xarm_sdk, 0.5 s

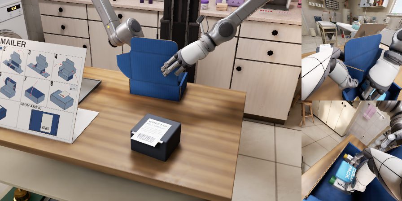R 580 49 844, 0 1 -100, 0 100 1, 55, tips 12 12 134, 26 82 135, 7 83 135, -11 46 60. L 654 117 940, -22 -60 -77, -94 34 0, 44, tips 13 -19 134, 26 -79 136, 7 -80 135, -10 -44 72. Base. Camera 1655 340 1410, -82 -24 -51, -29 96 1
right.set_servo_cartesian([579.6, 48.5, 844.3, 179.7, 0.2, -179.9])
right.set_gripper_position(450)
right.move_thumb(12.2, 11.7, 134.1)
right.move_index(25.9, 82.3, 135.4)
right.move_middle(7.2, 83.2, 135.1)
right.move_ring(-10.9, 46.4, 59.9)
left.set_servo_cartesian([654.4, 117.5, 940.5, 180.0, -39.9, -110.0])
left.set_gripper_position(361)
left.move_thumb(13.4, -19.4, 134.3)
left.move_index(25.6, -79.2, 135.7)
left.move_middle(7.2, -80.0, 135.4)
left.move_ring(-10.3, -43.9, 71.8)
base.move(0.0, 0.0, 0.0)

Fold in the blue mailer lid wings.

right.set_servo_cartesian([579.5, 48.0, 838.9, 179.4, 0.2, -179.9])
right.set_gripper_position(327)
right.move_thumb(10.3, 31.3, 132.0)
right.move_index(24.6, 74.2, 134.4)
right.move_middle(7.2, 75.2, 134.0)
right.move_ring(-10.9, 46.1, 60.3)
left.set_servo_cartesian([655.6, 120.3, 938.9, 176.9, -44.3, -103.7])
left.set_gripper_position(278)
left.move_thumb(13.4, -20.1, 134.3)
left.move_index(25.6, -68.3, 135.7)
left.move_middle(7.2, -71.0, 135.4)
left.move_ring(-10.4, -43.9, 71.8)
base.move(0.1, 0.0, 0.0)
